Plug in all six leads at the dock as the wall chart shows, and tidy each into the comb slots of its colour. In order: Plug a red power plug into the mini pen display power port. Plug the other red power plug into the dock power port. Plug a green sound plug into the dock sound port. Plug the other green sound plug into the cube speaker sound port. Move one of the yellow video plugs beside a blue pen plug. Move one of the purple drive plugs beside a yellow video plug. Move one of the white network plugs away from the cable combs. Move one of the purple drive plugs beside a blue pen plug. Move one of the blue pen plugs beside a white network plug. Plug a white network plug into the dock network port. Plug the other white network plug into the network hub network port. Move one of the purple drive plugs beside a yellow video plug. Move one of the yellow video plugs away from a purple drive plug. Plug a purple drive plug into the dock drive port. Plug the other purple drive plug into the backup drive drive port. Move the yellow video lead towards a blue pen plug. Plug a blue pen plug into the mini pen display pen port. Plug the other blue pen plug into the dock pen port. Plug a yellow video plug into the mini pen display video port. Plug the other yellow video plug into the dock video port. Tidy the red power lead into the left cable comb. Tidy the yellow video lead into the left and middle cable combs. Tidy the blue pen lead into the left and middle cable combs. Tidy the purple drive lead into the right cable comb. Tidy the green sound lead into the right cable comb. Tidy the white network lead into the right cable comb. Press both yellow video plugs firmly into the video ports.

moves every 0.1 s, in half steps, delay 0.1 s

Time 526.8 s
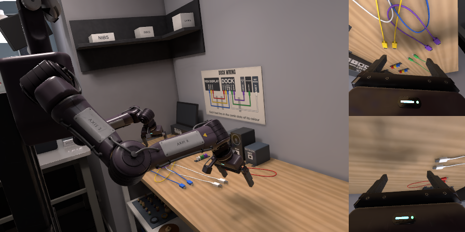C513 R541620453534590527438500578110e460558382 L456614571507590544401500517110e368573536

L495504509500480500460
L494506513500472500500
R498500500 L494506517500468500460
L494506519500466500460
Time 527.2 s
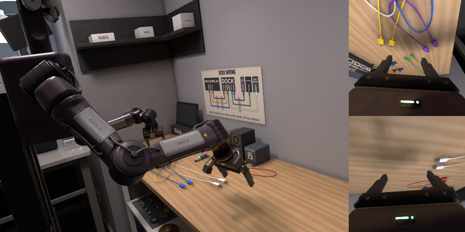C513 R541620453534590527438500578110e460558383 L455615574500590544400500499073e370573536

R500498502 L492506517500466500463
L492506517500466500500
L494506517500466500500
R498500500 L494506517502466500500
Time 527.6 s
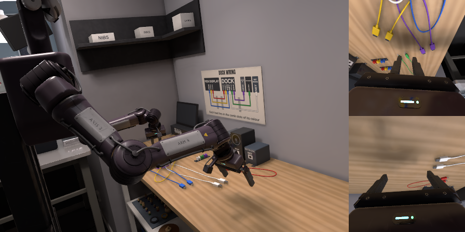C513 R542620454534590527438500578110e460558383 L454617578488590542404500473029e375573536

R500500500 L492508517502466500500
L492506519500466500500
L494506517500466500500
R498500500 L494506517500466500500
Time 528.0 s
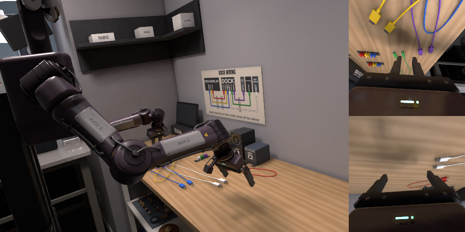C513 R542620454534590527438500578110e460558383 L453619582477590537414499448029e380572537

R500500500 L492506517500466500500
L492506517502466500500
R498498502 L494506517502466498500
R498498502 L494506517500466500500
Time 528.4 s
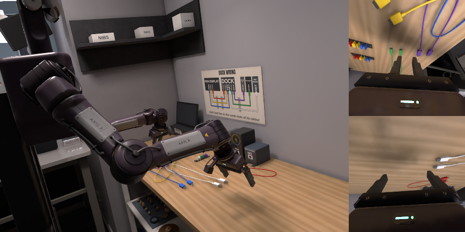C513 R542621454534590527438500578110e461558384 L452621586468590530431500428029e385571539

R500498500 L494508517500466500500
L494506517500466500500
L492506517500466500500
R498498500 L492506517502466500500
